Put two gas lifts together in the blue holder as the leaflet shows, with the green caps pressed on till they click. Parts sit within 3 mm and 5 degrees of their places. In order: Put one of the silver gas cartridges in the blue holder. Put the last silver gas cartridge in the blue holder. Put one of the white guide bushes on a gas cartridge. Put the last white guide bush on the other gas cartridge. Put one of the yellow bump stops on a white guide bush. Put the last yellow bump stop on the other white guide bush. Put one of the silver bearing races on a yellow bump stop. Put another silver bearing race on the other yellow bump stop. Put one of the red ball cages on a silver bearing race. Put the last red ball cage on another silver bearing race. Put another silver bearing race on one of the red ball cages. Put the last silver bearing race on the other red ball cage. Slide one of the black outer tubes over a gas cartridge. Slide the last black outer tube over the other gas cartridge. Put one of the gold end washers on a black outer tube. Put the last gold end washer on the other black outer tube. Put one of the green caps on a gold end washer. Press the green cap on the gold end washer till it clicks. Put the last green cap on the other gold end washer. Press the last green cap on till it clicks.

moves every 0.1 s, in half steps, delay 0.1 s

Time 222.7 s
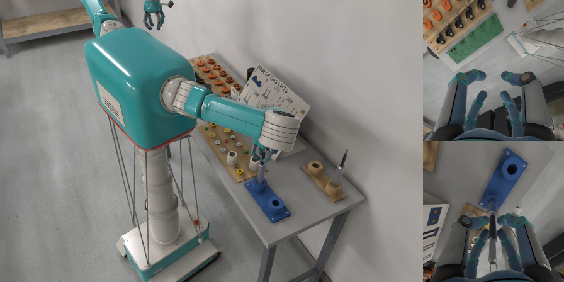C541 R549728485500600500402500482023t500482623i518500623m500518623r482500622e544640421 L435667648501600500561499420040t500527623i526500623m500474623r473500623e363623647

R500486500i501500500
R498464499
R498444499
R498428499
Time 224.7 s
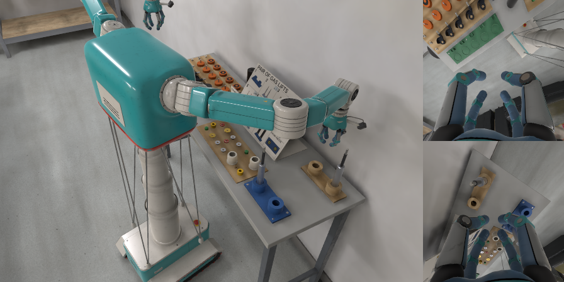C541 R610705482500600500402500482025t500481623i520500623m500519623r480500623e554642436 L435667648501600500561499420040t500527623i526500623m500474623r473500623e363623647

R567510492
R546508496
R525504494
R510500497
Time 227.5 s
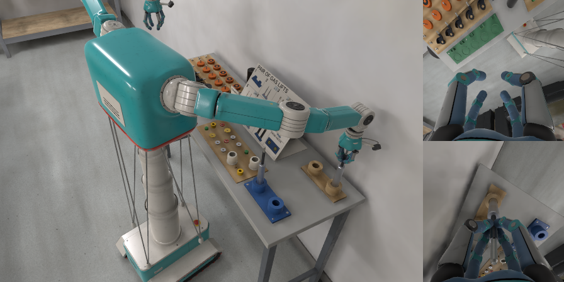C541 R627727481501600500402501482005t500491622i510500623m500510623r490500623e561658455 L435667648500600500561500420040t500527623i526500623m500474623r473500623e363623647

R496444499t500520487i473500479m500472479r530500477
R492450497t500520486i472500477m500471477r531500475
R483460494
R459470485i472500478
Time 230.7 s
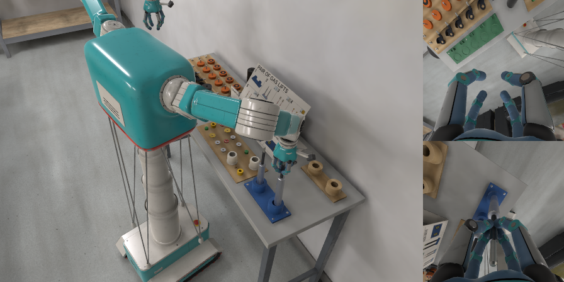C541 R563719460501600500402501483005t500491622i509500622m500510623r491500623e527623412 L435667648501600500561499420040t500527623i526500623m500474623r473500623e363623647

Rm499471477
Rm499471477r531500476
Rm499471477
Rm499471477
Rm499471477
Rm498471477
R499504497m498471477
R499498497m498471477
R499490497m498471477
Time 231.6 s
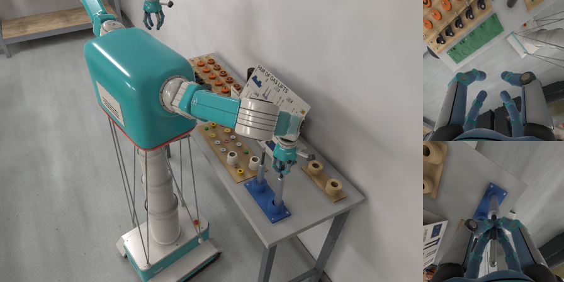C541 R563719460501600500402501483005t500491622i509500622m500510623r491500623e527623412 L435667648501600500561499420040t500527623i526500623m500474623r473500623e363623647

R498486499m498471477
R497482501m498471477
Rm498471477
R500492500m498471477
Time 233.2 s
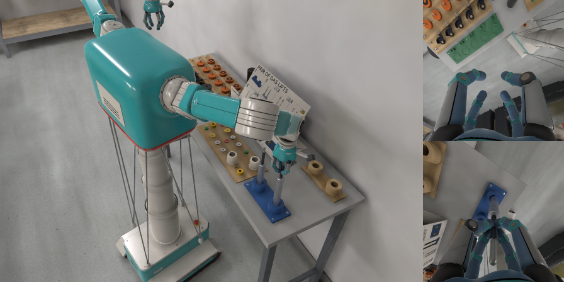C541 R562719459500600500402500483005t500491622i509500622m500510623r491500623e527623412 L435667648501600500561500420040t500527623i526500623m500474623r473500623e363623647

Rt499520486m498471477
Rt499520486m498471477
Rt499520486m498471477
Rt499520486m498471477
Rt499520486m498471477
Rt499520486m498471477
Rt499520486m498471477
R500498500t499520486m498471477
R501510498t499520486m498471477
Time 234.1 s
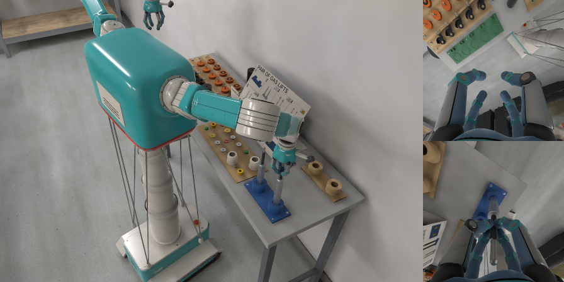C541 R562720459500600500402500483005t500491622i509500622m500510623r491500623e527623412 L435667648501600500561500420040t500527623i526500623m500474623r473500623e363623647

R499524496t499520486m498471477
R499528496t499520486i472500479m497471477
R499526496t499520486m497471477
R499520497t499520486m497471477
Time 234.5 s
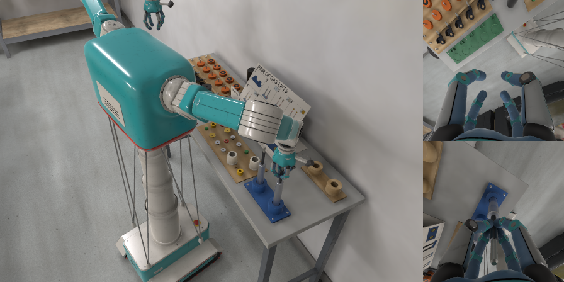C541 R562725459500600500402500483005t500491622i509500622m500510623r491500623e529626412 L435667648501600500561500420040t500527623i526500623m500474623r473500623e363623647

R500512500t499520486m497471477
Rt499520486m497471477
R498498499t499520486m497471477
Rt499520486m497471477
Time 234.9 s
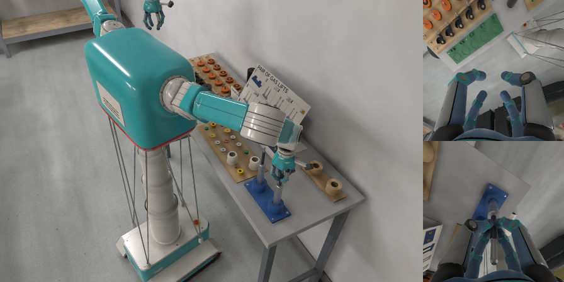C541 R562729459501600500402501483005t500491622i509500623m500510623r491500623e531628413 L435667648501600500561499420040t500527623i526500623m500474623r473500623e363623647

Rt499520486m497471477
Rt499520486m497471477
Rt499520486m497471477
Rt499520486m497471477
Rt499520486m497471477
R498500499t499515490i478500485m498477484r525500483
Rt500505497i492500496m499491496r509500495
Rt500499500i501500500m500501500r499500500
Rt500498500i502500500m500502500r498500500
Rt500497500i503500500m500503500r497500500
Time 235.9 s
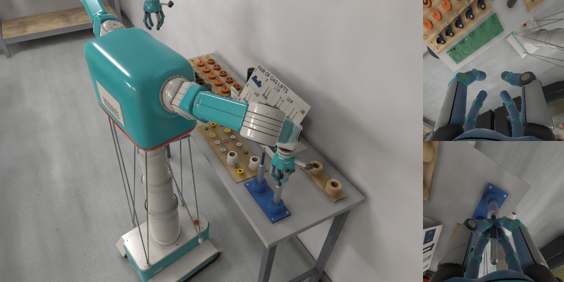C541 R562729459501600500402501483008t500489623i511500623m500511623r489500624e531628413 L435667648501600500561499420040t500527623i526500623m500474623r473500623e363623647

Rt500496500i504500500m500504500r496500500
R500500500t500492500i508500500m500508500r491500499
Ri506500500m500506500r493500499
Rt500496500r495500500
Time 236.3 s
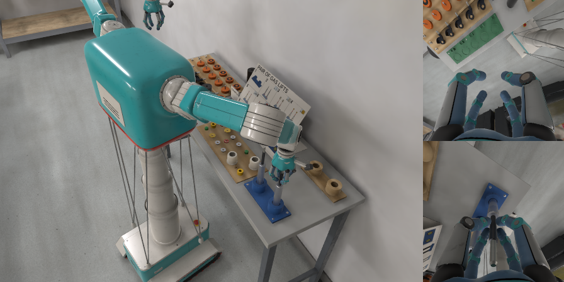C541 R562729459500600500402500483019t500483623i516500623m500516623r484500623e531628413 L435667648501600500561499420040t500527623i526500623m500474623r473500623e363623647

hold
R500494500t500496500i505500500m500505500r495500500
R500474500t500487500i513500500m500513500r488500500
R498452499t500481500i520500500m500520500r481500500
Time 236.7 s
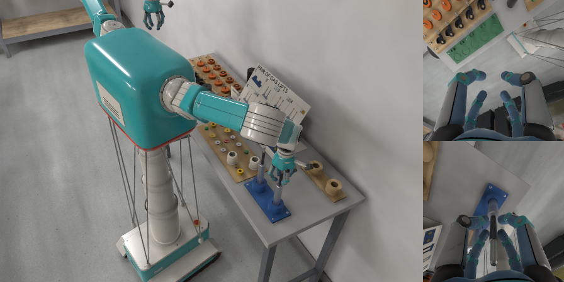C541 R562728459500600500402500483027t500479623i520500623m500520623r479500623e531628413 L435667648501600500561500420040t500527623i526500623m500474623r473500623e363623647

R498434499
R498426499t500491500i511500500m500511500
R501436503e472480490
R504454508499498502500
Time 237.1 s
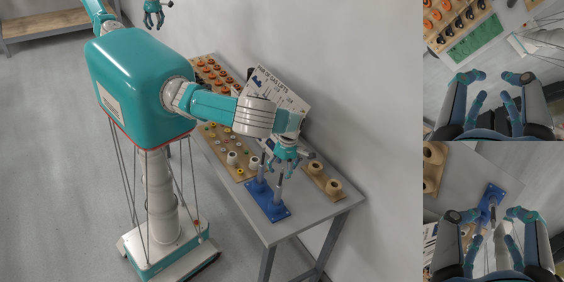C541 R562715459501600500402501483062t500462623i538500623m500538623r462500623e525621412 L435667648501600500561500420040t500527623i526500623m500474623r473500623e363623647

R516478527495492502500
R527498548489488502500
R533518572483482505500
R533532584479476505500
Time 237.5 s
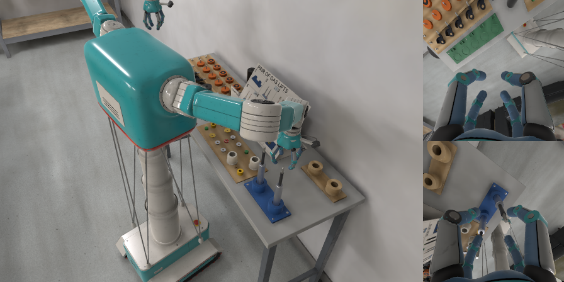C541 R566711466500600494403498476063t500462623i539500623m500539623r461500623e529624413 L435667648501600500561499420040t500527623i526500623m500474623r473500623e363623647

R525540588477474504500
R513544586477474504500
R500550581477474504500e570574594
R490554575477474504500e557564600
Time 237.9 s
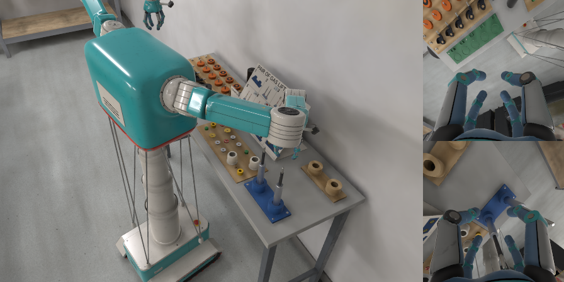C541 R571721485498597477410488458063t500462623i539500623m500539623r461500623e549643428 L435667648501600500561500420040t500527623i526500623m500474623r473500623e363623647

R478554571477474504500
R470556566476474506500
R460558562476474506500
R453560557477474504500
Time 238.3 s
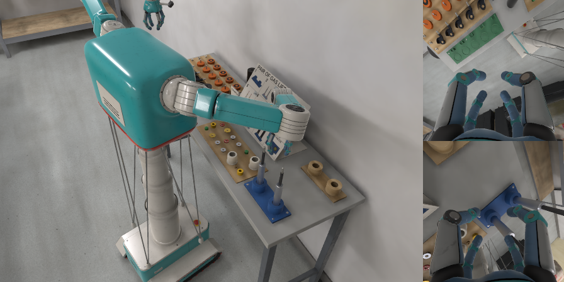C541 R566733500501591459420476445063t500462623i539500623m500539623r461500623e560657450 L435667648501600500561500420040t500527623i526500623m500474623r473500623e363623647

R446562555477474504500
R442560553479474505500
R445556550482478504500e486548595
R452548544484482503500e484530590
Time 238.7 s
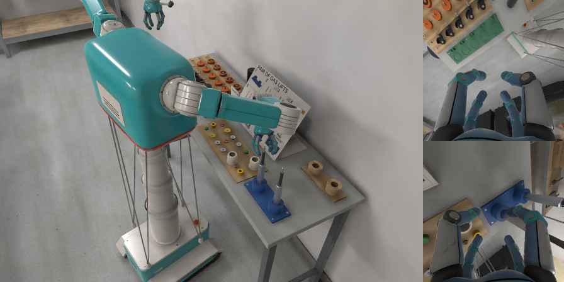C541 R554747511507583445433463435063t500462623i539500623m500539623r461500623e560671472 L435667648501600500561500420040t500527623i526500623m500474623r473500623e363623647

R465536536489486502500e483522568
R478524524493492502500e486518544
R488512510497496501500
hold
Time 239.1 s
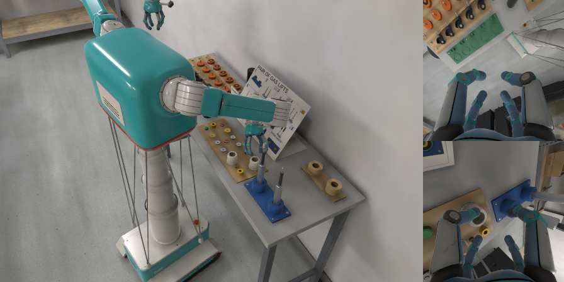C541 R548754518511579439439457433063t500462623i539500623m500539623r461500623e557677487 L435667648501600500561500420040t500527623i526500623m500474623r473500623e363623647

hold
hold
hold
hold
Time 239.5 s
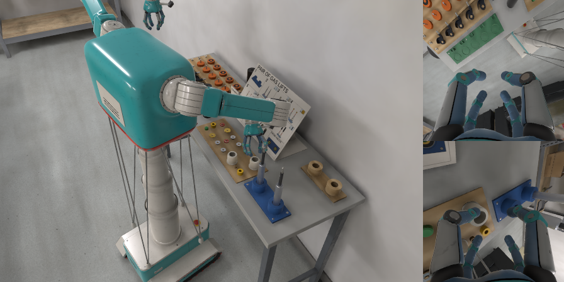C541 R548754518511579439440457433063t500462623i539500623m500539623r461500623e556677488 L435667648501600500561499420040t500527623i526500623m500474623r473500623e363623647

hold
R501510503
R502524505
R501538504
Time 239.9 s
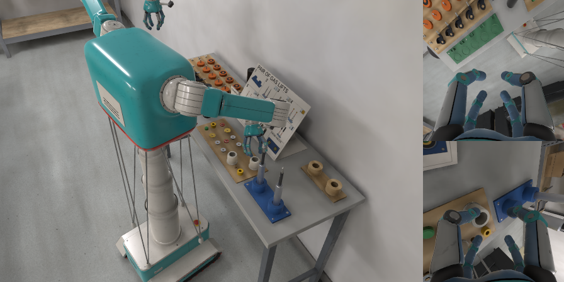C541 R548756519511579439440457433063t500462623i539500623m500539623r461500623e556678488 L435667648501600500561499420040t500527623i526500623m500474623r473500623e363623647

R500544500
R498542499
R500536500t500504500i496500500m500496500r504500500
R498526499t500505500i495500500m500495500r505500500
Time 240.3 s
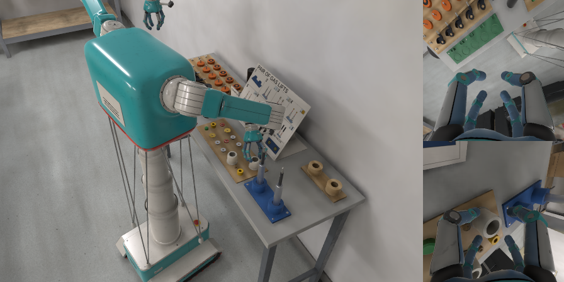C541 R548766519511579439440457433063t500462623i539500623m500539623r461500623e553683491 L435667648501600500561500420040t500527623i526500623m500474623r473500623e363623647

R499516497m500495500r505500500
Rt500505500i495500500m500495500r505500500
R498500499t500505500i495500500m500495500r505500500
Rt500505500i495500500m500495500r505500500
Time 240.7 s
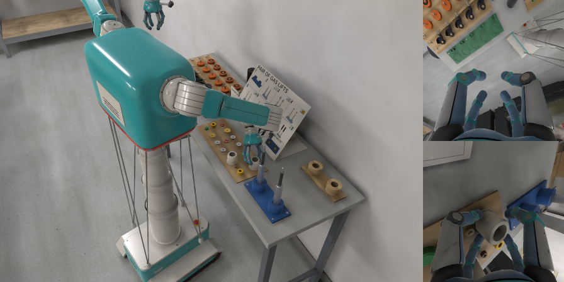C541 R548769519511579439440457433052t500467623i533500623m500533623r467500623e552686492 L435667648501600500561500420040t500527623i526500623m500474623r473500623e363623647

Rt500505500i495500500m500495500r505500500
Rt500501500i495500500m500495500r506500500
Rt500503499i496500499m500496499r504500499
Rt500508497i489500496m500488496r512500496
Rt500514495i482500493m500481493r519500493
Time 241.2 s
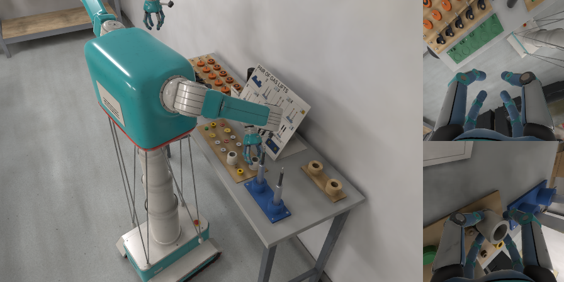C541 R548769519511579440440457433046t500470623i530500623m500530624r470500624e552686492 L435667648501600500561499420040t500527623i526500623m500474623r473500623e363623647

Rt500515495i480500492m500479492r521500492
Rt500514495m500480492r520500492
R501496498
R501480498
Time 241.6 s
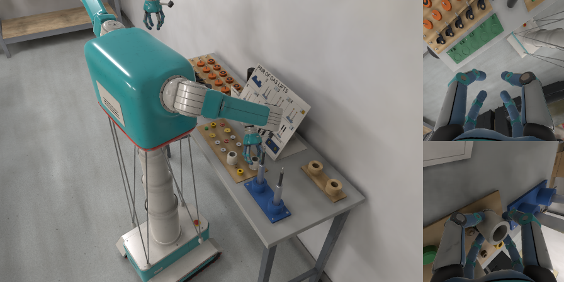C541 R548769519511579440440457433043t500472623i528500623m500529623r471500623e552686492 L435667648501600500561499420040t500527623i526500623m500474623r473500623e363623647

R501460498500502500500
R510434491502504501500
R522416480502508501500
R533408467502512501500
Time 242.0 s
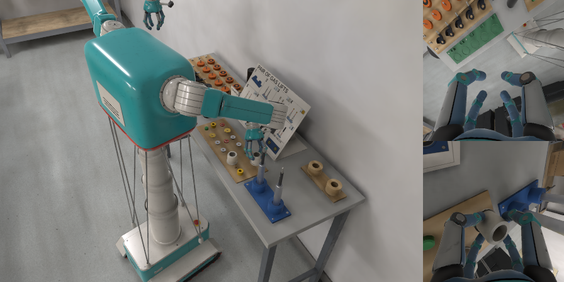C541 R550759518510579440439457434043t500472623i528500622m500528623r471500623e555681489 L435667648501600500561499420040t500527623i526500623m500474623r473500623e363623647

R539410457500512500500e530428447
R542412449502512501500e526420446
R540414444502514501500e519424437
R535416440502514501500
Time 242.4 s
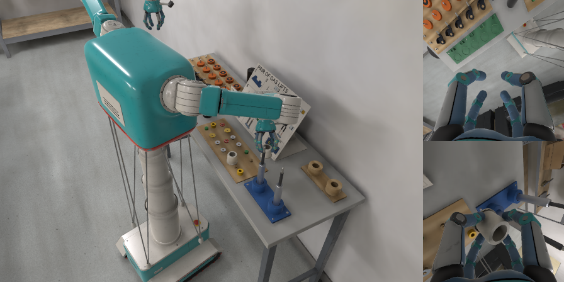C541 R558740508504580441433458439043t500472623i528500622m500528623r471500623e561665477 L435667648501600500561499420040t500527623i526500623m500474623r473500623e363623647

R530416436502514501500
R523418432502514501500
R515418429502514501500
R508420426502514501500
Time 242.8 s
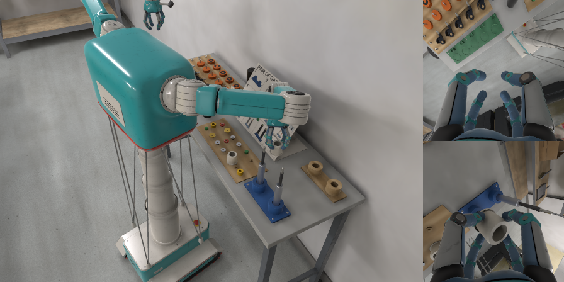C541 R564722494497582442427459446043t500472623i528500622m500528623r471500623e562651460 L435667648501600500561499420040t500527623i526500623m500474623r473500623e363623647

R501424422502514501500
R493432414500514500500
R488442410500514500500
R487460412502512501500
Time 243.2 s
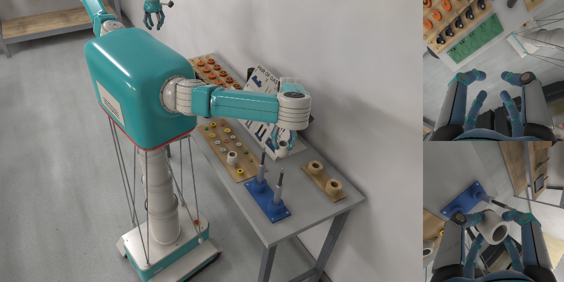C541 R564707476491582444421460453043t500472623i528500622m500528623r471500623e556639441 L435667648501600500561499420040t500527623i526500623m500474623r473500623e363623647

R489476419502508501500
R494488436500506500500
R497494456
R499498478499502502500
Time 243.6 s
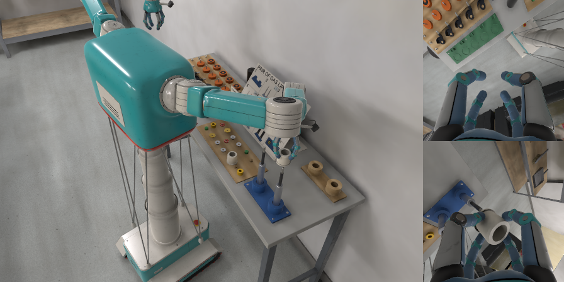C541 R563703461488583445419460458043t500472623i528500622m500528623r471500623e546633426 L435667648501600500561500420040t500527623i526500623m500474623r473500623e363623647

hold
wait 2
Ri482499494m499481493r520499492
hold
hold
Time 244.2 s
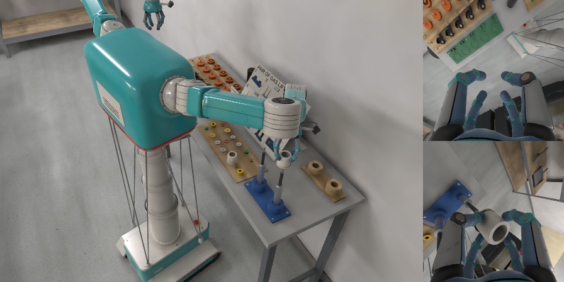C541 R563703459487583445419460458043t500472623i528500623m500528623r471500623e545632425 L435667648501600500561500420040t500527623i526500623m500474623r473500623e363623647

R500522500496500499500
R502550501i482499493m499481493r520499492
R502576501496500499500
R501590498
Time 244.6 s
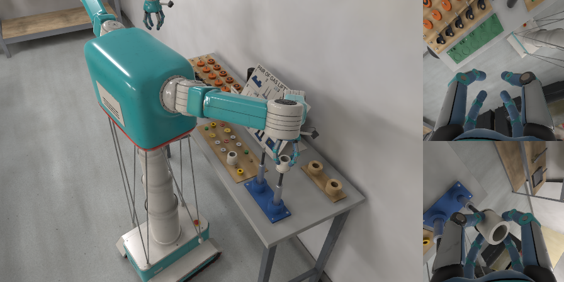C541 R563710459487582444418459459043t500472623i528500623m500528623r471500623e547635426 L435667648501600500561499420040t500527623i526500623m500474623r473500623e363623647

R498586499i482499493m499482493r520499492e521534523
R498570499i482499493m499482493r520499491
R500550500i482499493m499481493r520499491
R498540499i482499493m499481493r520499492
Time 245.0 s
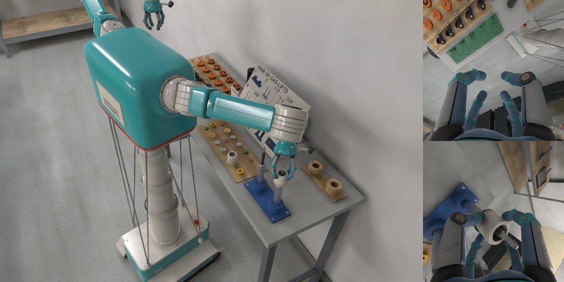C541 R563728459487581443418459459043t500472623i528500623m500528623r471500623e551643432 L435667648501600500561499420040t500527623i526500623m500474623r473500623e363623647

R500546500i482499493m499482493r520499492
R498560499i482499493m499482493r520499492
R500578500i482499493m499482493r520499492
R500588500i482499493m499482493r520499492
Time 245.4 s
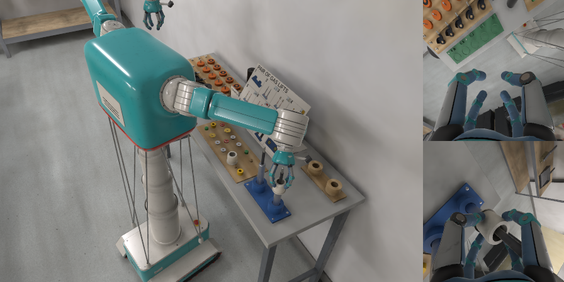C541 R563740459487581443418459459043t500472623i528500623m500528623r471500623e554649435 L435667648501600500561499420040t500527623i526500623m500474623r473500623e363623647

R499578497i482499493m499482493r520499492
R499558497i482499493m499482493r520499492
R498538499i482498493m499482493r520498492
R500522500i482498493m499482493r520498492
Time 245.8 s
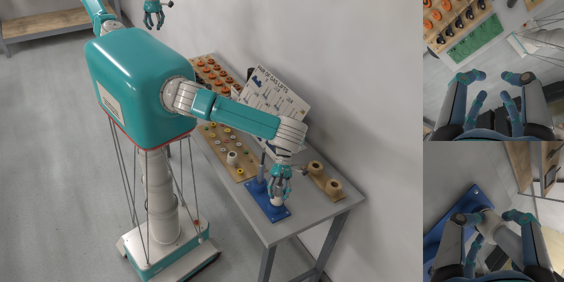C541 R563756459487581443418459459043t500472623i528500623m500528623r471500623e555660440 L435667648501600500561499420040t500527623i526500623m500474623r473500623e363623647

R500508500i482498493m499482493r520498492
Ri482498493m499482493r520498492
Ri482498493m499482493r520498492
Ri482498493m499482493r520498492
Ri482498493m499482493r520498492
Ri482498493m499482493r520498492
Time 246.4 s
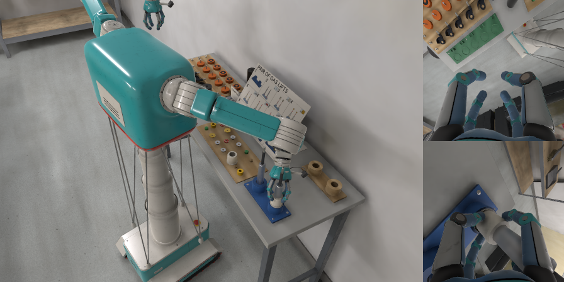C541 R563759459488582443418459459043t500472623i528500623m500528623r471500623e555662441 L435667648501600500561500420040t500527623i526500623m500474623r473500623e363623647

Ri482498493m499482493r520498492
Ri482498493m499482493r520498492
Rt500510496i486499495m499486495r515499494
Rt500503499i495500499m500495499r505500499
Rt500499500i501500500m500501500r499500500
Rt500498500i502500500m500502500r498500500
Rt500497500i503500500m500503500r497500500
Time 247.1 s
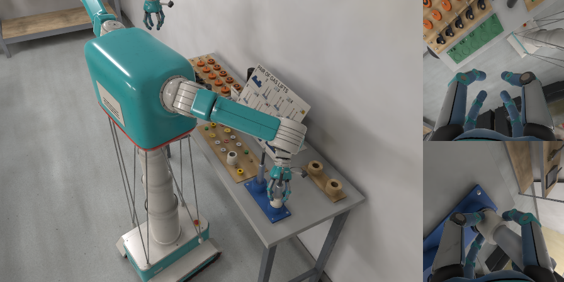C541 R563758459488582443418459459046t500470623i530500623m500530623r470500623e555662441 L435667648501600500561499420040t500527623i526500623m500474623r473500623e363623647

Rt500496500i504500500m500504500r496500500
Rt500493500i508500500m500508500r493500500
Rt500494500m500506500
Ri505500500
Rt500498500
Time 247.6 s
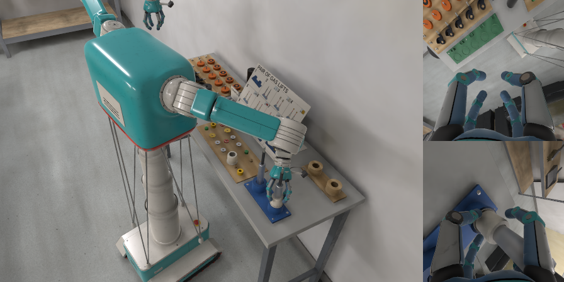C541 R563758459488582443418459459059t500464623i536500623m500537623r464500623e555662441 L435667648501600500561499420040t500527623i526500623m500474623r473500623e363623647

R498496499
R498478499
R500456500
R500432500
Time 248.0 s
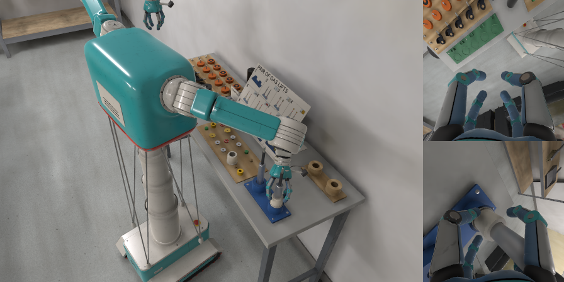C541 R563755459488582443418459459062t500462623i538500623m500538623r462500623e555661440 L435667648501600500561500420040t500527623i526500623m500474623r473500623e363623647

R498414499e494440476
R500404500
R500402500
R498402499
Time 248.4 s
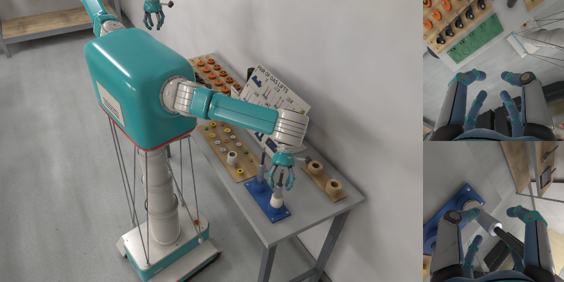C541 R563737459488582444418460459062t500462623i538500623m500538623r462500623e554650435 L435667648501600500561500420040t500527623i526500623m500474623r473500623e363624647

R498402499
R498402499
R498402499
R500410500
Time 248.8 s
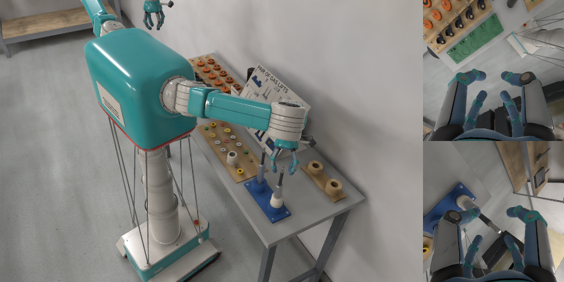C541 R563716459488582443418460459062t500462623i538500623m500538623r462500623e549639429 L435667648501600500561500420040t500527623i526500623m500474623r473500623e363624647

R500420500
R498436499
R498454499
R500476500
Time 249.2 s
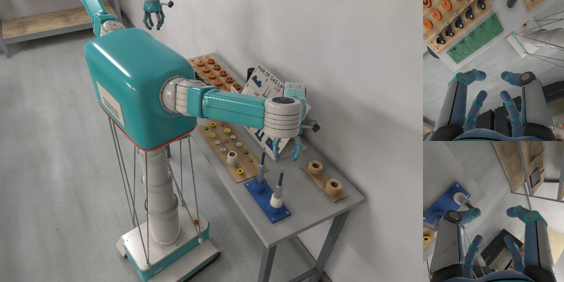C541 R563700459488582443418460459062t500462623i538500623m500538623r462500623e545632425 L435667648501600500561500420040t500527623i526500623m500474623r473500623e363624647

hold
hold
hold
hold
B497500497
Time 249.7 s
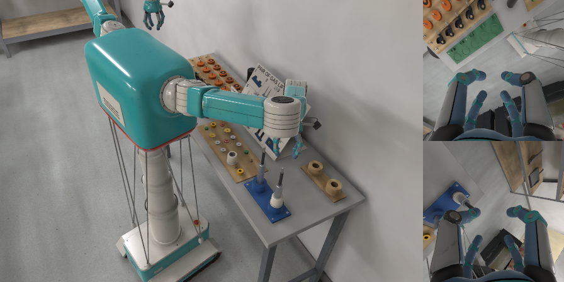C541 R563699459488581443418459459062t500462623i538500623m500538623r462500623e545632425 L435667648501600500561500420040t500527623i526500623m500474623r473500623e363624647

B487500488
R497496497 B474501475
R489494490 B462501463
R489494490503502499500 L490494492 B452500455
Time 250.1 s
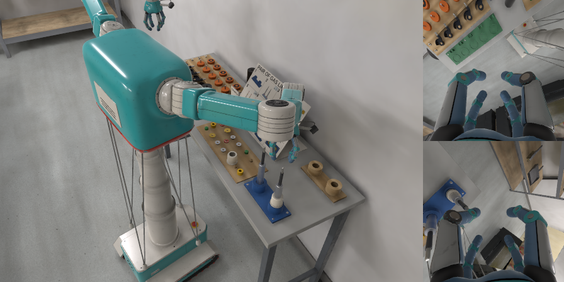C541 R557699453485581443417459462062t500462623i538500623m500538623r462500623e536632418 L436668646500600499558499418040t500527623i526500623m500474623r473500623e362624646

B444500445
L502498501 B440500436
B440500432
L498498499 B444499433
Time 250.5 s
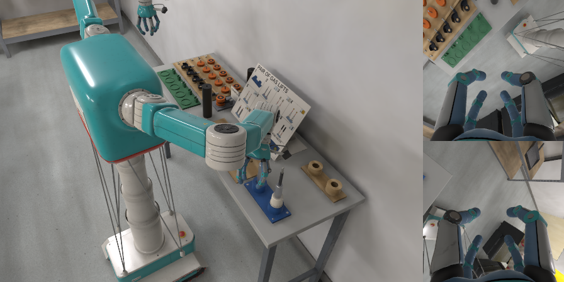C541 R526699425479582446413459473062t500462623i538500623m500538623r462500623e502631394 L430667632500600500547499412040t500527623i526500623m500474623r473500623e358624642

B451498435
B461498440
B473499452
B486499466
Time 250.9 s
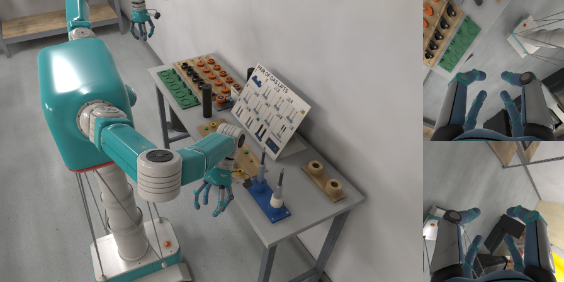C541 R495698402473582450410460484062t500462623i538500623m500538623r462500623e468631375 L425667619501600500536500407040t500527623i526500623m500474623r473500623e356624639

hold
R505498504 L503500503
R503498503499498502500
hold
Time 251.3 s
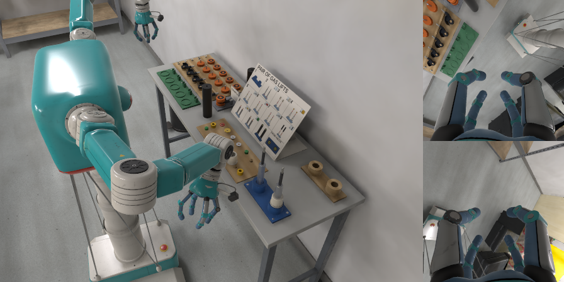C541 R488699396469582451409459489062t500462623i538500623m500538623r462500623e458631369 L430667616500600500531500405040t500527623i526500623m500474623r473500623e361624639

hold
hold
hold
hold
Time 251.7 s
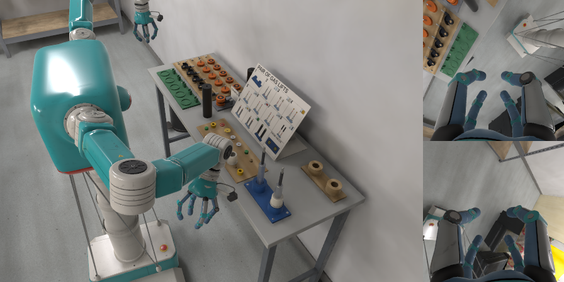C541 R487698395469581451410459488062t500462623i538500623m500538623r462500623e458632369 L429667616501600500531500405040t500527623i526500623m500474623r473500623e361624639

R498498499
hold
B500500495
B500500485
